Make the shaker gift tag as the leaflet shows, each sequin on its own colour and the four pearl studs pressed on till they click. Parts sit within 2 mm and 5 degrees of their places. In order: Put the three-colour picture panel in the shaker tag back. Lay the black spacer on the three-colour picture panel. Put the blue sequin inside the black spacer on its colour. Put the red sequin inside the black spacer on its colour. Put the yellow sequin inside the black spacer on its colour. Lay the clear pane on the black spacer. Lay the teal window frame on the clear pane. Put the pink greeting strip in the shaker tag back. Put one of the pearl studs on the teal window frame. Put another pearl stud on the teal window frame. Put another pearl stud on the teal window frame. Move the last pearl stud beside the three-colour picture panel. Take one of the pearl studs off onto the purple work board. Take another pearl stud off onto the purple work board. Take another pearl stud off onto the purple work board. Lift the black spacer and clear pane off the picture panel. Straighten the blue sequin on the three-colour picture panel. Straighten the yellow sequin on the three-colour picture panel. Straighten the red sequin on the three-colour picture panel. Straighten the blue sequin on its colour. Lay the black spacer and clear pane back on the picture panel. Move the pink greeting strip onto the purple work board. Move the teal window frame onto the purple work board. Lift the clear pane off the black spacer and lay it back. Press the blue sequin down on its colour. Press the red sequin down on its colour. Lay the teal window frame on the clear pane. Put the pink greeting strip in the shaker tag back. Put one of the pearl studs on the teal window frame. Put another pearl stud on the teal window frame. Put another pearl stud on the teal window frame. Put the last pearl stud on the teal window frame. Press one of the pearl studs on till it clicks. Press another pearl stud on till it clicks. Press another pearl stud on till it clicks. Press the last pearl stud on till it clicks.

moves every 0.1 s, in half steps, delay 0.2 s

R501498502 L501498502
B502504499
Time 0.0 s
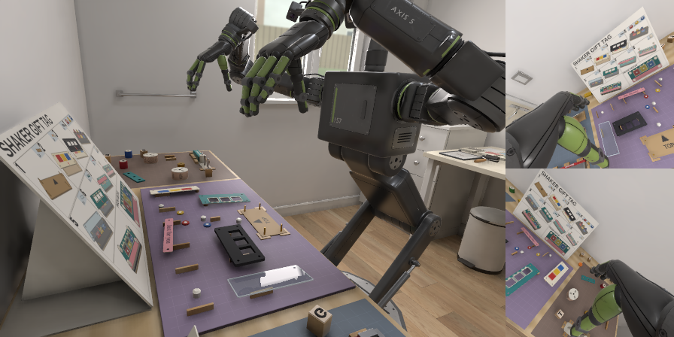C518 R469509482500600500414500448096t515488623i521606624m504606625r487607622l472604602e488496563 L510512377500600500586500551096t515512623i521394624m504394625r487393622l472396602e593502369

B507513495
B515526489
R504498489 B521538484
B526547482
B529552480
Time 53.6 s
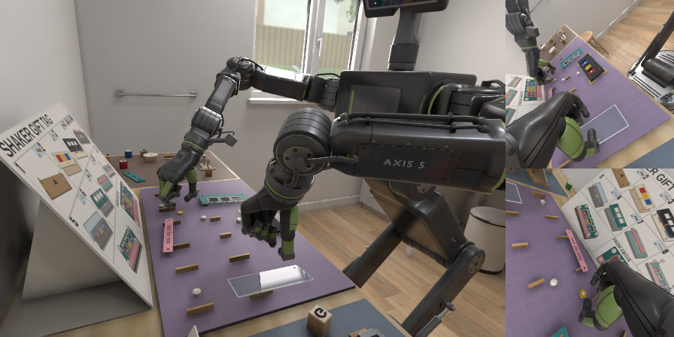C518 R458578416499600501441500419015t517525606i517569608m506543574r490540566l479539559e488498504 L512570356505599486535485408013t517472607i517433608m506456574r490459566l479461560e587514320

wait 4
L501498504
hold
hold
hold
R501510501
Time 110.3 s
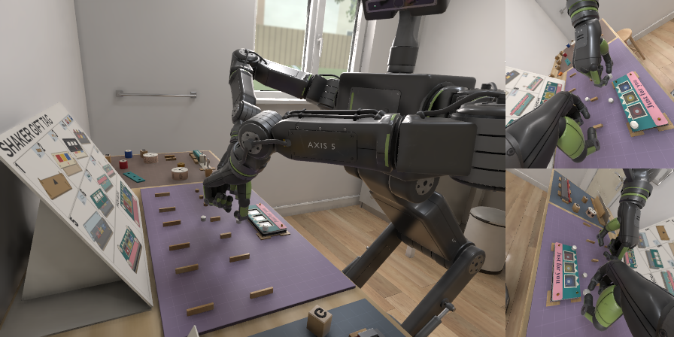C518 R496574421498600500487500401001t518534607i519556608m507545563r490543557l478542552e492491513 L491571389500600499562499421009t518470606i518436608m507457574r490460566l479461560e567514329

R501506499m500499502r500499502l501500501
R501502499m500499503l501499502
Rr500499502
R501498501
hold
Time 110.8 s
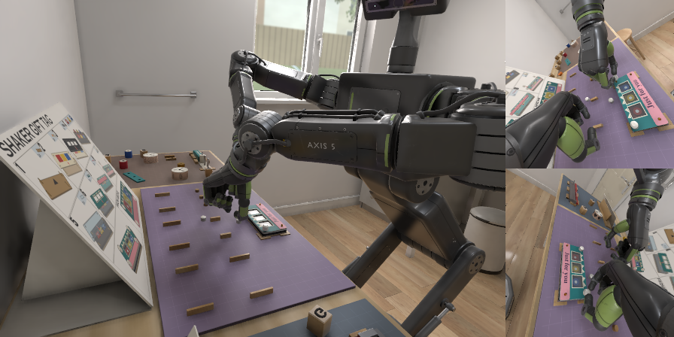C518 R497576421499600501490500400001t518534607i518556608m507544565r490542558l478541553e491493512 L491571389500600499562499421009t518470606i518436608m507457574r490460566l479461560e567514329

hold
R499502499
R496504499
R497506500
R501506501
R503504500
R503502500
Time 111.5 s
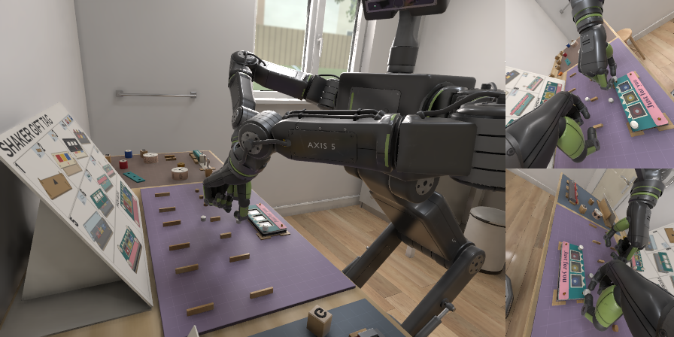C518 R496577421499600500490500401001t518534607i518556608m507544566r490542558l479540553e491493512 L491571389500600499562499421009t518470606i518436608m507457574r490460566l479461560e567514329

hold
R501500501
hold
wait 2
R501500501i500498499m500500501r500500501l500500501
Rt500501500i500499500r500500501l500500501
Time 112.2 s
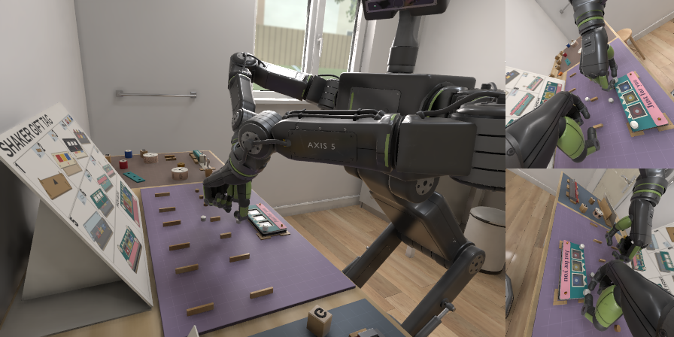C518 R497578421499600500490500401001t518534607i518556608m507544566r490542558l479540553e491494512 L491571389500600499562499421009t518470606i518436608m507457574r490460566l479461560e567514329

Rt500499500i500501500m500500499r500500499l500500499
Rt500496500i500503500m500500499r500500499l500500499
Rt500494500i499505500
Rt500497500i499507500m500500504r500499503l500500502
Rm500500506r500499505
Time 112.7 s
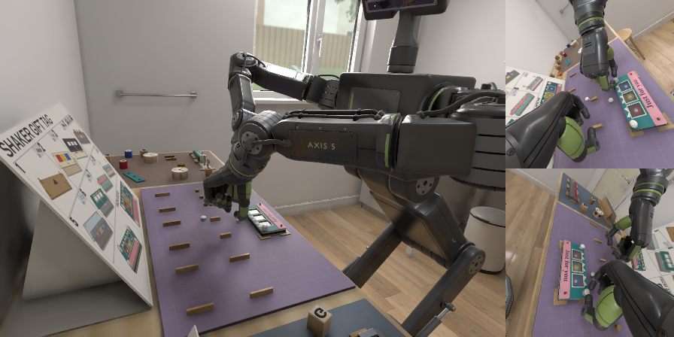C518 R497578421499600500490500401004t518532606i518558608m507544566r490542558l478540553e491494512 L491571389500600499562499421009t518470606i518436608m507457574r490460566l479461560e567514329

Rm499500506r500500504l501499505
Rm499500504r500501503
R503494500m500500503r500500502l501499504
R503490500m500500502r500499503l500500502
R503488500r500499502
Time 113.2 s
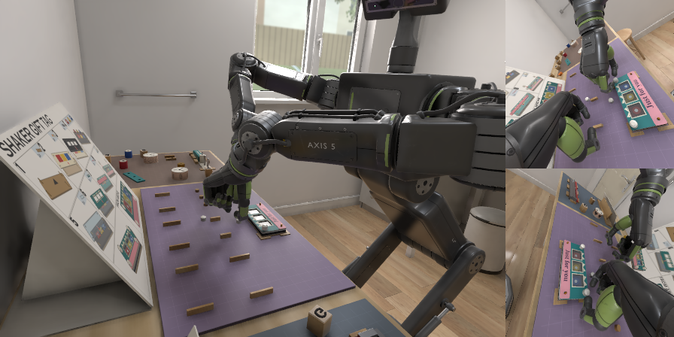C518 R497578421499600500490500401009t518530606i517565608m506544572r490541563l479539558e491494512 L491571389500600499562499421009t518470606i518436608m507457574r490460566l479461560e567514329

R500486500
R487486502500504500500
R469486503500508500500e504486501 L501498504
R439484505500516500500e504484504 L503504514
R412480506500522500500e504488504 L506510531
